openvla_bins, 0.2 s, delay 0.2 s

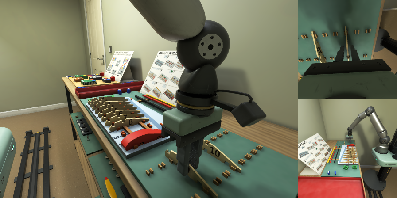R 80 133 295, -1 95 30, -83 16 -54, 21. Camera 250, 1 -95 -30

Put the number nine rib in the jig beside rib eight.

128 127 128 128 128 128 0
